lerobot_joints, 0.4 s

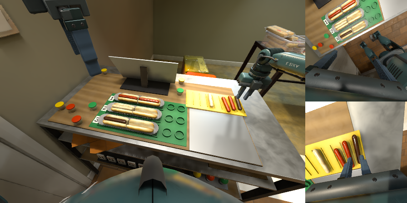R joints 95 48 -110 51 -77 80 16, 565 -458 73, -1 1 -100, -25 -97 -1, 23. L joints 125 38 -82 104 -54 109 21, 351 140 374, 0 -1 -100, -80 -60 1, 110. Torso joints 406. Base. Head 0 44. Camera 112 0 478, 72 0 -70, 0 -100 0
{"right_j1.pos": 94.5, "right_j2.pos": 47.9, "right_j3.pos": -109.6, "right_j4.pos": 50.8, "right_j5.pos": -76.7, "right_j6.pos": 80.2, "right_j7.pos": 15.8, "right_grip.pos": 21, "left_j1.pos": 124.6, "left_j2.pos": 38.3, "left_j3.pos": -82.0, "left_j4.pos": 104.0, "left_j5.pos": -54.4, "left_j6.pos": 109.3, "left_j7.pos": 21.0, "left_grip.pos": 100, "t1.pos": 406.0, "forward.pos": 0.0, "left.pos": 0.0, "turn_left.pos": 0.0, "pan.pos": 0.0, "tilt.pos": 44.1}

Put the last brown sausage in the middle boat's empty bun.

{"right_j1.pos": 91.7, "right_j2.pos": 46.4, "right_j3.pos": -109.2, "right_j4.pos": 46.2, "right_j5.pos": -76.2, "right_j6.pos": 78.2, "right_j7.pos": 14.1, "right_grip.pos": 21, "left_j1.pos": 124.6, "left_j2.pos": 38.3, "left_j3.pos": -82.0, "left_j4.pos": 104.0, "left_j5.pos": -54.4, "left_j6.pos": 109.3, "left_j7.pos": 21.0, "left_grip.pos": 100, "t1.pos": 406.0, "forward.pos": 0.0, "left.pos": 0.1, "turn_left.pos": 0.0, "pan.pos": -0.1, "tilt.pos": 44.1}
